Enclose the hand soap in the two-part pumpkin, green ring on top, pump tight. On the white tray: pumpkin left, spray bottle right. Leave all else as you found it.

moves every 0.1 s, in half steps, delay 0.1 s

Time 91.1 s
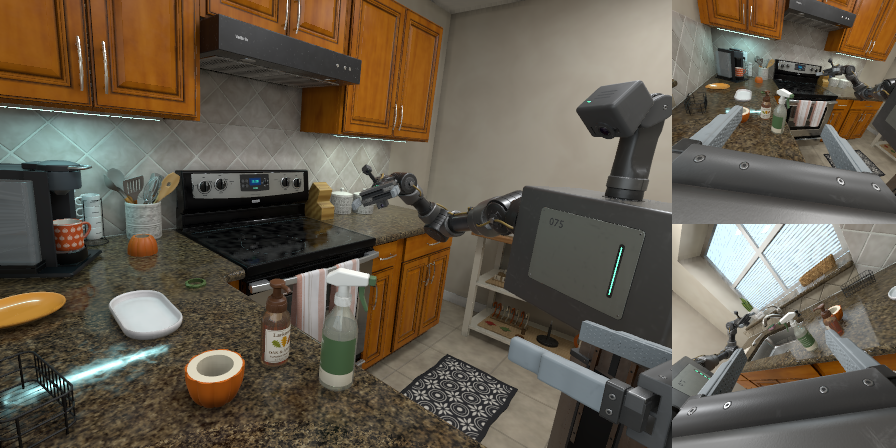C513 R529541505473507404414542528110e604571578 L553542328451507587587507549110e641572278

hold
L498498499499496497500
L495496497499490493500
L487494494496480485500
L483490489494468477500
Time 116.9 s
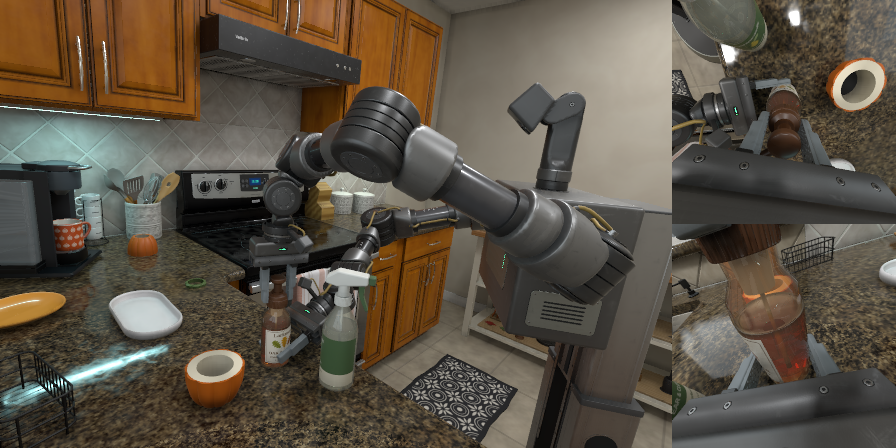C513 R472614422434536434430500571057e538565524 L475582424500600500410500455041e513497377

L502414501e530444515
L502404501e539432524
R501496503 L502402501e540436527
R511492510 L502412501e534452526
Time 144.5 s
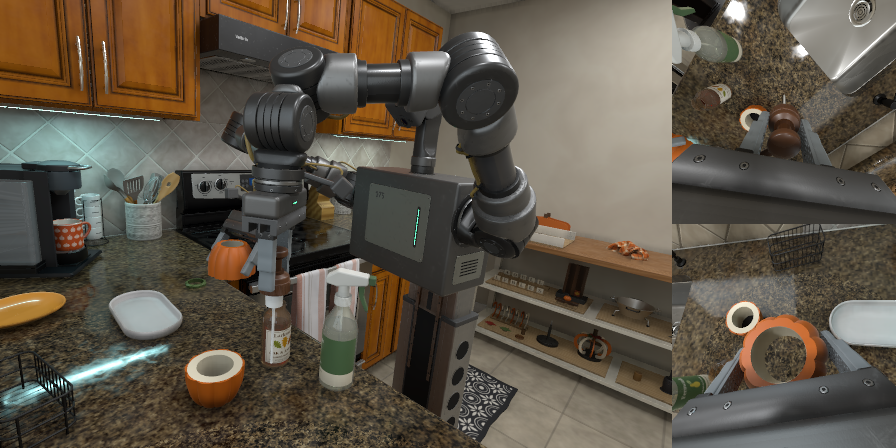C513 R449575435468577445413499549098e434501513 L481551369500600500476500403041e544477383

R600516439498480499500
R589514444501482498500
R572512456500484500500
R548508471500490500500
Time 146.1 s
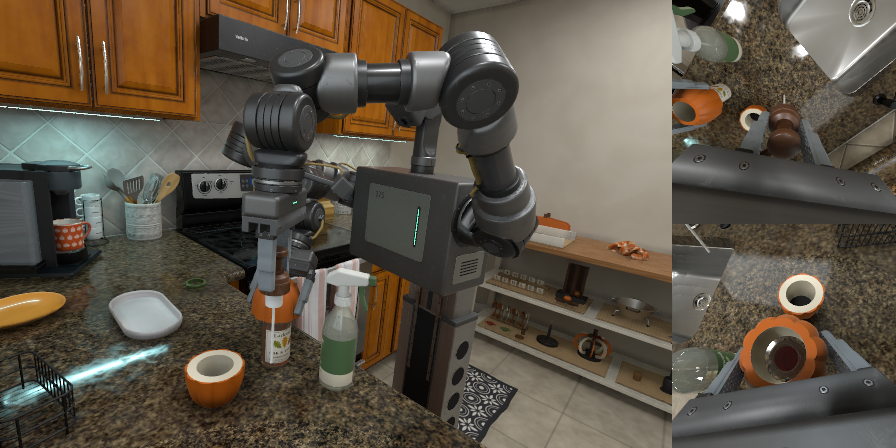C513 R473589420479577440406500533098e441510492 L481551370500600500476500403041e544477383

R502548501
R500546500e496536489
R499542502e498532490
R499532502
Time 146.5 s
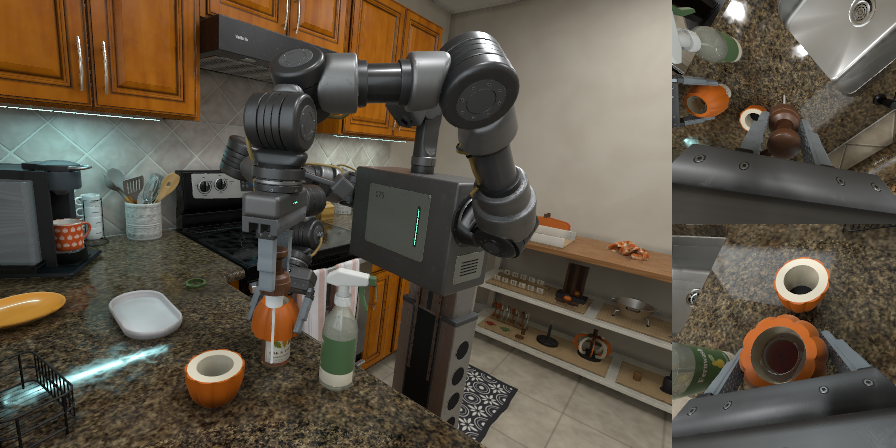C513 R474599420479577440406500533098e440518489 L481551369500600500476500403041e544477383

R500520500
R500508500
hold
hold
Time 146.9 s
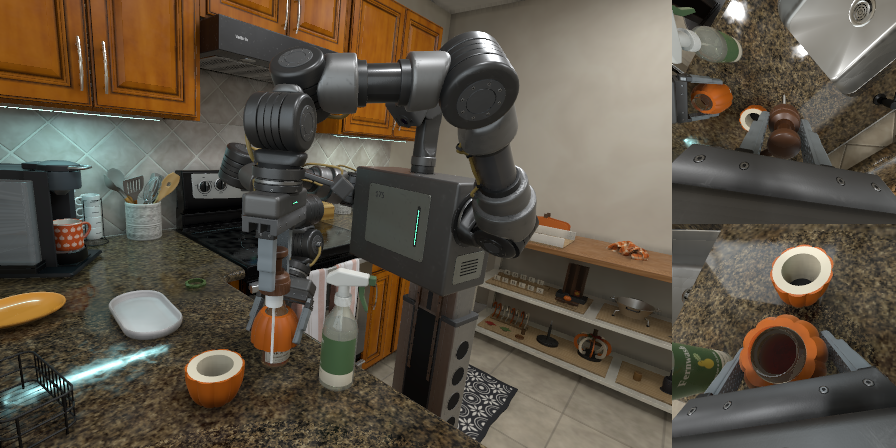C513 R473604420479577440406500533098e439522489 L481551370500600500476500403041e544477383

R500500500
hold
R500500500500500500512
hold
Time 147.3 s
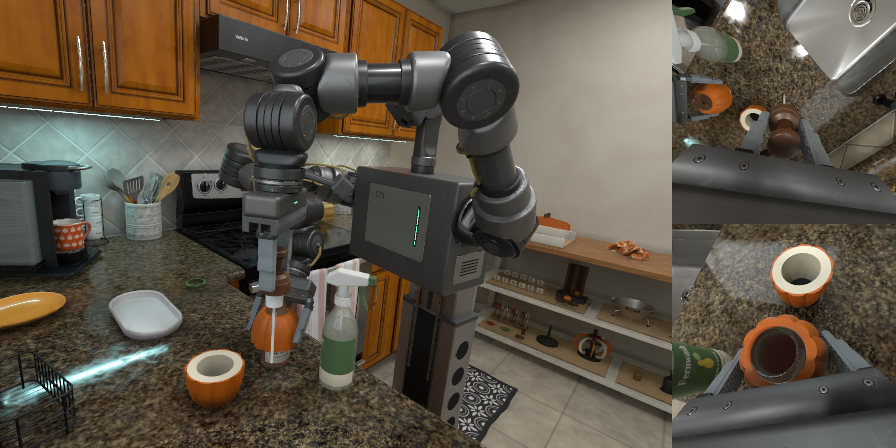C513 R474604421479577440406500533098e439522489 L481551370500600500476500403041e544477383

hold
hold
hold
hold
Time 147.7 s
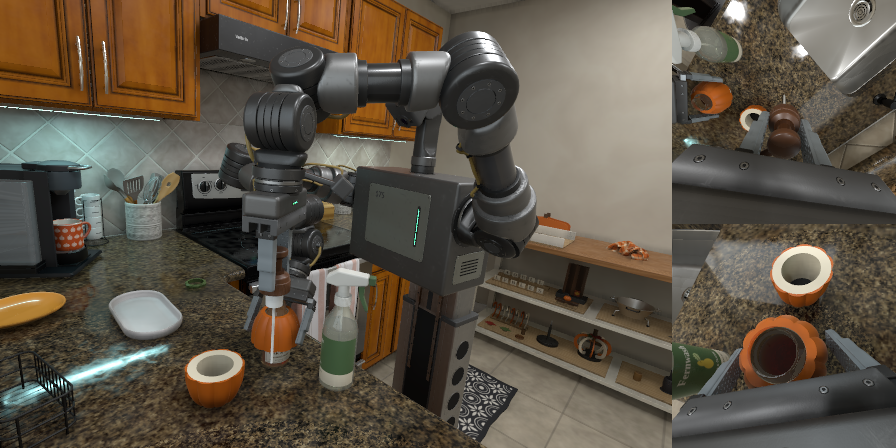C513 R473604420479577440406500533110e439522489 L481551369500600500476500403041e544477383

R502492505
R504478511
R506454519
R511426528
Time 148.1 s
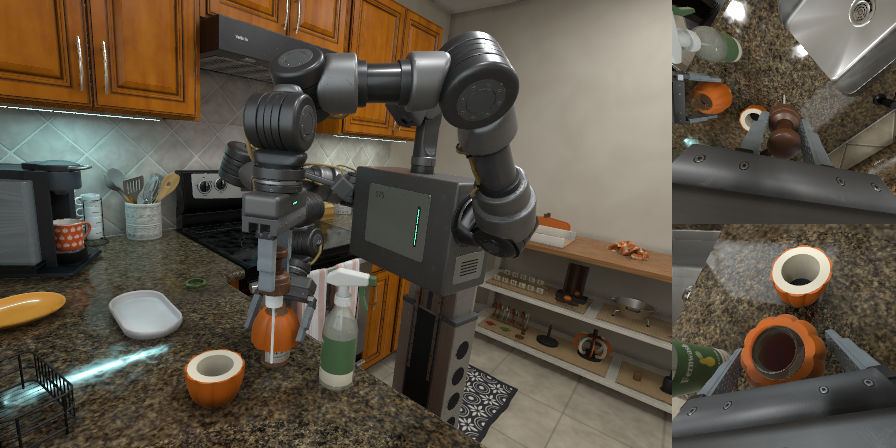C513 R474602421479577440406500533110e439520489 L481551369500600500476500403041e544477383

R504408520500490500500
R488406496500474500500
R471422469500460500500e453494593
R456446449500452500500e455520580
